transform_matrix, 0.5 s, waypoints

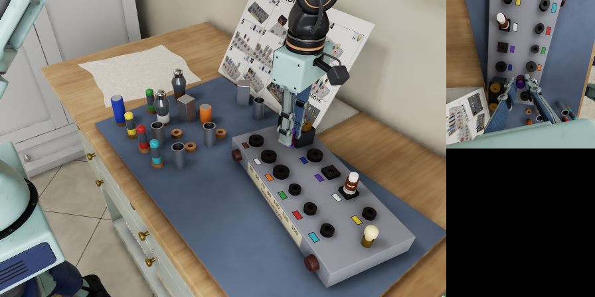R 559 -140 147, -1 0 -100, -98 -21 0, 21. Base. Camera 117 -523 600, 44 61 -66, 81 -59 0
matrix: 0.214 -0.977 -0.005 0.559 -0.977 -0.214 0.001 -0.140 -0.002 0.005 -1.000 0.147; gripper: 0.021
base: 0.000 0.000 0.000

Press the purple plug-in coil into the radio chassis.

matrix: -0.159 -0.987 -0.001 0.599 -0.987 0.159 0.003 -0.211 -0.002 0.001 -1.000 0.149; gripper: 0.001
